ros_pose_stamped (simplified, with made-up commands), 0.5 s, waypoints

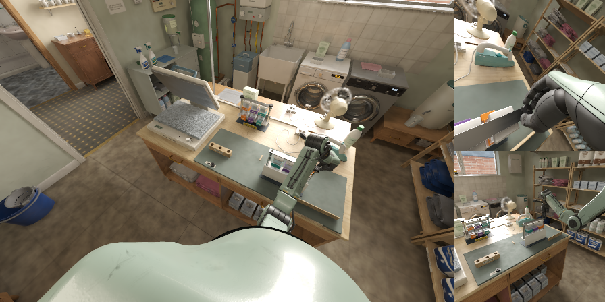R 729 -118 252, 1 0 -100, 65 -76 0, 21, tips 20 36 148, 31 75 149, 8 76 149, -13 48 75. Base. Camera 95 40 944, 54 33 -78, 53 -85 0
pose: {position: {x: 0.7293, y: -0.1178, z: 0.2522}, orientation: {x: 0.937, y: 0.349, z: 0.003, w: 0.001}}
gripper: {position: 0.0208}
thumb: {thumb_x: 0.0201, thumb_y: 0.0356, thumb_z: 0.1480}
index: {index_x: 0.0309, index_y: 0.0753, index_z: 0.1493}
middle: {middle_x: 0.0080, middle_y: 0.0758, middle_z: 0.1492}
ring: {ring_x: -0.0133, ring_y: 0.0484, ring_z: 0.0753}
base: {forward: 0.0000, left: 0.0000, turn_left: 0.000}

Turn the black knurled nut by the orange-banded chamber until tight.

pose: {position: {x: 0.7292, y: -0.1177, z: 0.2523}, orientation: {x: 0.984, y: 0.180, z: 0.001, w: 0.002}}
gripper: {position: 0.0046}
thumb: {thumb_x: 0.0217, thumb_y: 0.0567, thumb_z: 0.1410}
index: {index_x: 0.0289, index_y: 0.0653, index_z: 0.1463}
middle: {middle_x: 0.0074, middle_y: 0.0645, middle_z: 0.1456}
ring: {ring_x: -0.0133, ring_y: 0.0497, ring_z: 0.0692}
base: {forward: -0.0001, left: 0.0000, turn_left: 0.000}
